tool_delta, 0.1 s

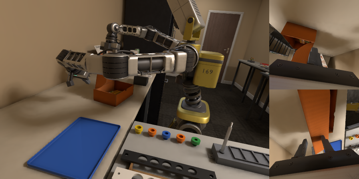R -147 194 952, -9 97 -24, 93 0 -36, 47. L -234 279 823, 26 70 67, -93 0 36, 0. Base. Camera 1277, 3 34 94, 100 -9 0

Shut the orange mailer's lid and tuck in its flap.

R501498503500500500499 L536521541500487500500 B500500500
